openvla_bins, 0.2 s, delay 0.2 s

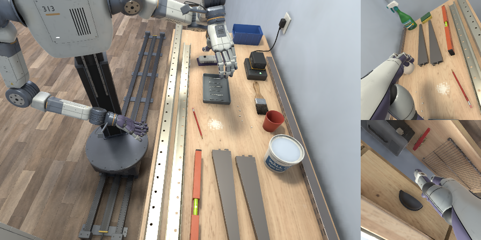R -169 23 1011, 96 -18 -21, 28 62 73, 0, tips 64 95 80, 23 80 105, 4 84 111, -13 79 106, -32 69 91. L 117 -200 768, -4 63 78, -31 -75 59, 96, tips 15 36 106, 21 -130 107, 4 -130 108, -13 -131 105, -30 -123 86. Base. Camera 1602, 4 -63 -78

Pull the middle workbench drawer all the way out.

134 129 130 128 128 128 0 128 128 128 128 128 128 128 128 128 128 128 128 128 128 128 128 128 128 128 128 128 255 128 128 128 128 128 128 128 128 128 128 128 128 128 128 128 128 128 128
